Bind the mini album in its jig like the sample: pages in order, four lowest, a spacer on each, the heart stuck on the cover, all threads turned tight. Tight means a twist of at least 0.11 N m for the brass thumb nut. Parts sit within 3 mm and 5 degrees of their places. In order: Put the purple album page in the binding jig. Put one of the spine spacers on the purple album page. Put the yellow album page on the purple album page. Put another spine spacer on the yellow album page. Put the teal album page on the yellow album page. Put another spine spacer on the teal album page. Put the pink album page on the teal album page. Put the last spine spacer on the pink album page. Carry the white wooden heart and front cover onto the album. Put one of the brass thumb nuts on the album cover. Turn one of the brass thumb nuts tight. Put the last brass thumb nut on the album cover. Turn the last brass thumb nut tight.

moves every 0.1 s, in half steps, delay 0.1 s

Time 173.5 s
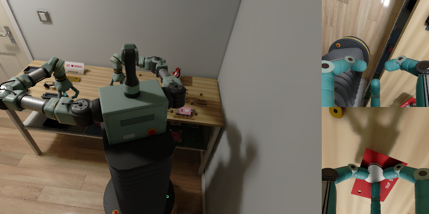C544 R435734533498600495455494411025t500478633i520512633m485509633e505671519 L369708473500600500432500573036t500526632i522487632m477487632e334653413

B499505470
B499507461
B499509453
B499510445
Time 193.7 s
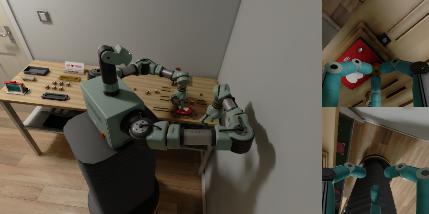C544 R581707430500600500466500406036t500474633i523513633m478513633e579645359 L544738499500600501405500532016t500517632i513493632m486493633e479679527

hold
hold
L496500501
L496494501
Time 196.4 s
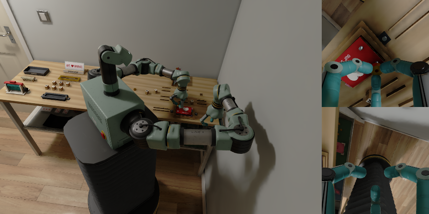C544 R581707430500600500466500406036t500474633i523513633m478513633e579645359 L544737499500600500405500532016t500518633i513493632m486494632e479679527

L497504500
L497508500
L497508500
hold
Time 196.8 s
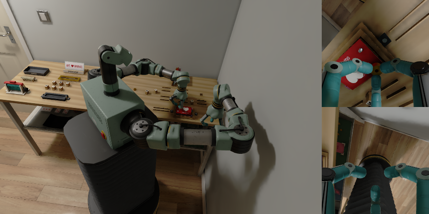C544 R581708430500600500466500406036t500474633i523513633m478513633e579645359 L544738499500600500405500532016t500518633i513494632m486494632e479679527

hold
hold
hold
L497496500500548500500t500486491i487508490m515512486
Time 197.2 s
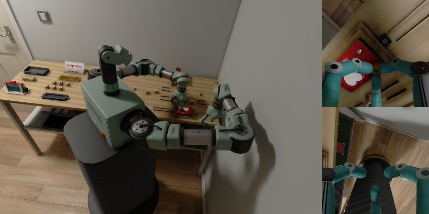C544 R581708430500600500466500406036t500474633i523513633m478513633e579645359 L544739499500600500405500532016t500518632i513493632m486494632e479680527

L497498500500596500500i487509489
L497498500500638500500
L497498500500648500500
L497498500500650500500
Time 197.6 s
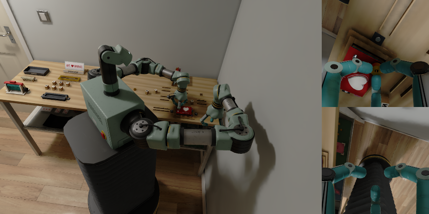C544 R581708430500600500466500406036t500474633i523513633m478513633e579645359 L544739499500600500433500574016t500517632i513493632m486494632e480675528

L498498501500652500500
L497498500499652498500
L497498500499652498500
L497498500500652500500
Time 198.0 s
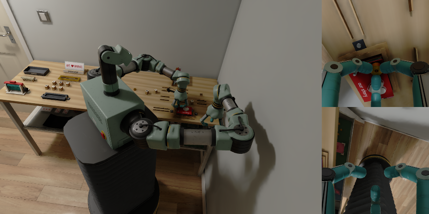C544 R581708430500600500466500406036t500474633i523513633m478513633e579645359 L544739499500600500513500599016t500517632i513493632m486494632e480669528

L497498500500652500500
L497498500500652500500
L497498500500650500500
L497498500500650500500
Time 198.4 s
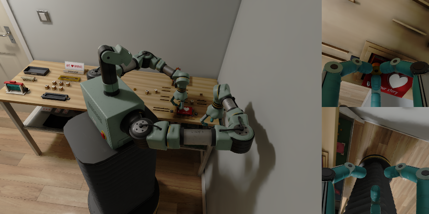C544 R581708430500600500466500406036t500474633i523513633m478513633e579645359 L544740499500600500577500564016t500517632i513493632m486494632e481665528

L497498500500652500500
L497498500500652500500
L497498500500652500500
L497498500500652500500
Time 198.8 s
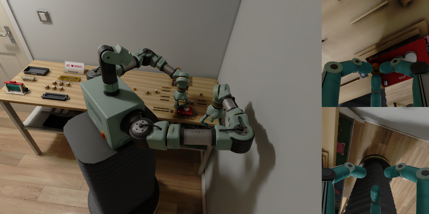C544 R581708430500600500466500406036t500474633i523513633m478513633e579645359 L544740499500600500596500473016t500517632i513493632m486494633e482659528

L496498498500652500500
L498498497500652500500
L496498495500652500500
L496498495501652502500
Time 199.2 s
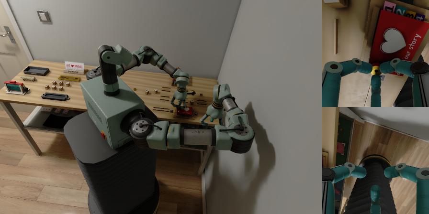C544 R581708430500600500466500406036t500474633i523513633m478513633e579645359 L544740499501600500551500414016t500517632i513493632m486494633e483656527

L495498496501652502500t500486491m516513485
L495500496501652502500
L495500496498652501500
L495500496498652501500
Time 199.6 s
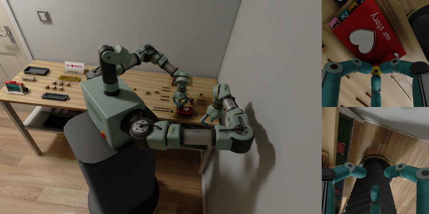C544 R581708430500600500466500406036t500474633i523513633m478513633e579645359 L544739499501600500458501409016t500517632i513493632m486493633e484652526

L495500496500648500500t500489493i490507492m513510489
L493498498500626500500t500496498i496503498m505504497
L493498498500598500500t500501500i501500500m499500500
L493498498501558502500t500503500i502499500m498499500
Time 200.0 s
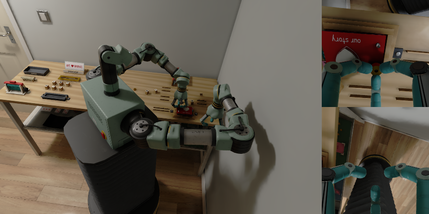C544 R581708430500600500466500406036t500474633i523513633m478513633e579645359 L544740499501600500408501460016t500517632i513493632m486493633e485650525

Lt500504500i504499500m497498500
hold
Lt500501500
hold
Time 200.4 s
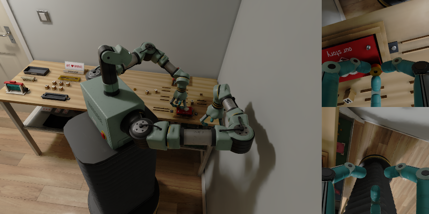C544 R581707430500600500466500406036t500474633i523513633m478513633e579645359 L544740499500600500401500484022t500520633i516491632m483492633e485650524

hold
L498498501499452498500i500499500m499499500
L498498501499406498500
L498498501499364498500
L497498500500354500500
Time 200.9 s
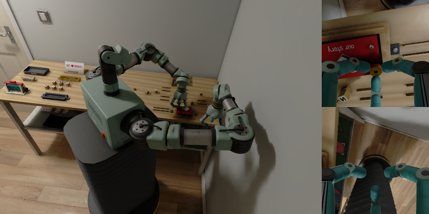C544 R581708430500600500466500406036t500474633i523513633m478513633e579645359 L544740499500600500406500465024t500520632i517491633m482491633e485650525

L497498500500350500500i501500500m500499499
L497498500500350500500
L496498501500348500500
L497496500500348500500
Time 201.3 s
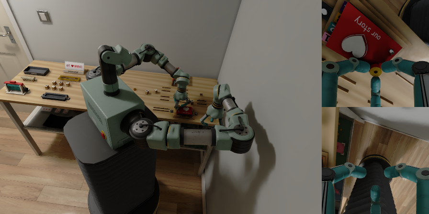C544 R581708430500600500466500406036t500474633i523513633m478513633e579645359 L544740499500600500474500404024t500520632i517490633m482490632e484653526

L496498501500350500500e495530506
L497496500500350500500
L496498501500350500500
L497498500500348500500
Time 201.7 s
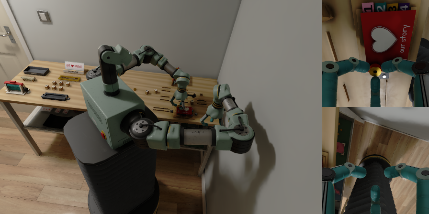C544 R581707430500600500466500406036t500474633i523513633m478513633e579645359 L544740499500600500546500411025t500520632i518490633m482490632e483656527

L497498500502350499500
L497498500502350499500
L497496500502350499500
L497498500499348498500
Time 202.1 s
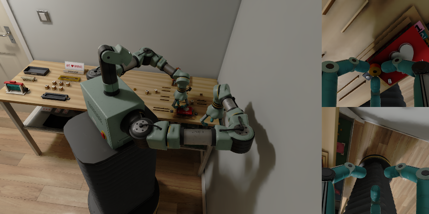C544 R581708430500600500466500406036t500474633i523513633m478513633e579645359 L544740499500600500597500477025t500520632i518490633m482490632e483660528

L497498500499348498500
L497498500499350498500
L497498500500350500500
L497498500500350500500
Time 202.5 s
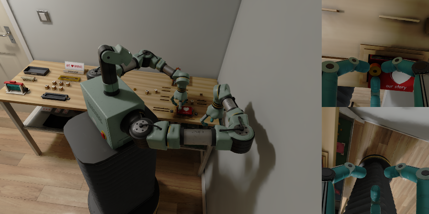C544 R581708430500600500466500406036t500474633i523513633m478513633e579645359 L544740499501600500574500567025t500520632i518490633m482490632e481666528

L497498500500348500500
L497498500500350500500
L497498500500350500500
L497498500500350500500
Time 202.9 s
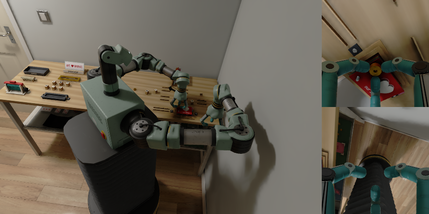C544 R581708430500600500466500406036t500474633i523513633m478513633e579645359 L544740499500600500498500600025t500520632i518490633m482490632e480671528

L498496501500350500500
L497496500499350498500t500496500i496502500m503502500
L497496500499350498500t500495500m504502500
L496498501500364500500t500495500i495502500
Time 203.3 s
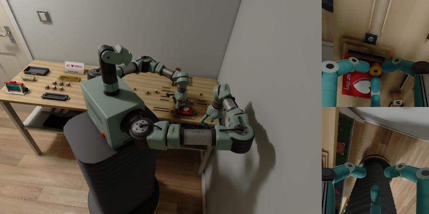C544 R581708430500600500466500406036t500474633i523513633m478513633e579645359 L544740499500600500423500564021t500519633i516491633m483491632e479677528

L497498500500446500500t500501500i495502500m504502500
L498498501500540500500t500499499i497501498m502502499
L497500500500618500500t500497498i495502496m504504497
L496500501500648500500m504502497
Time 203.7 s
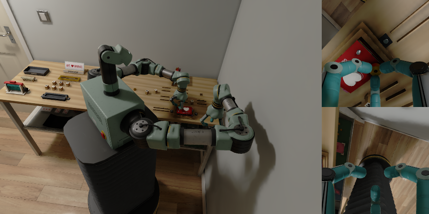C544 R581708430500600500466500406036t500474633i523513633m478513633e579645359 L544740499500600500406500535017t500517632i513492633m486492633e479678527

L496500501500656500500i497503498
L498498501500656500500
L498498501500658500500t500498499
L498498501500658500500
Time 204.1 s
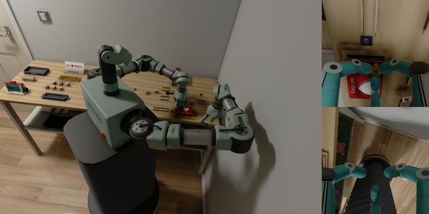C544 R581707430500600500466500406036t500474633i523513633m478513633e579645359 L544740499500600500465500594016t500516632i513492632m486492632e480672528

L497500500500658500500
L497500500500656500500
L497500500500656500500
L497498500500656500500
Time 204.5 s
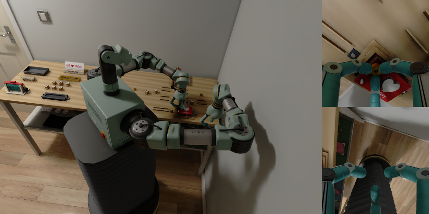C544 R581708430500600500466500406036t500474633i523513633m478513633e579645359 L544740499500600500551500586016t500517632i513492632m486492632e481666528

L497500500500658500500
L496500498500658500500
L496500498500658500500
L496500498500656500500
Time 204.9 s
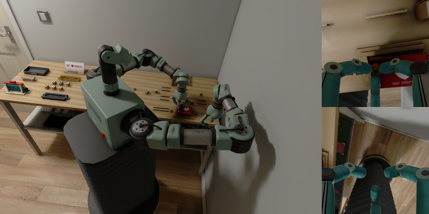C544 R581708430500600500466500406036t500474633i523513633m478513633e579645359 L544740499500600501600500503016t500517632i513492632m486492632e483660528

L497500500498656501500
L496500498500656500500
L496500498500658500500
L496500498500658500500
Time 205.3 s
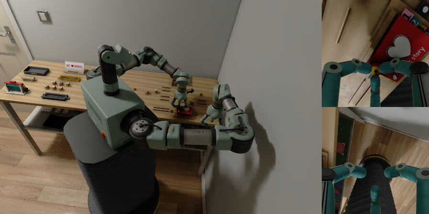C544 R581708430500600500466500406036t500474633i523513633m478513633e579645359 L544740499500600500573500432016t500517632i513492632m486492632e483657527

L496500498500658500500
L496500498500656500500
L496500498500656500500
L496500498501656502500t500496498i496504497m505502497
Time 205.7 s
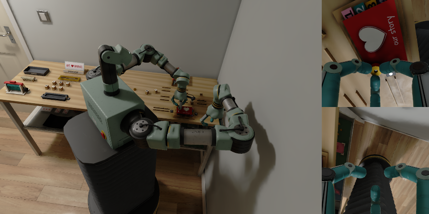C544 R581708430500600500466500406036t500474633i523513633m478513633e579645359 L544740499501600500493500400016t500517632i513492632m486492632e484653526

L494500499501658502500i495504497m506503497
L494500499501654502500t500497498i496503497m504502497
L494500499500630500500t500499499i499501499m501501499
L494500499500600500500t500501500i501500500m499500500
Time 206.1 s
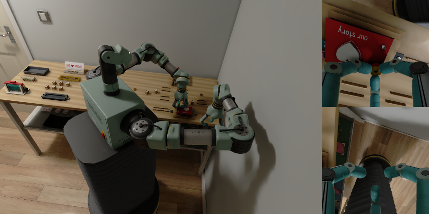C544 R581708430500600500466500406036t500474633i523513633m478513633e579645359 L544740499500600500418500443016t500516632i513492632m486491632e485650525

L496500501500560500500t500503500i502499500m498499500
Li503499500m498499500
L497498500
hold
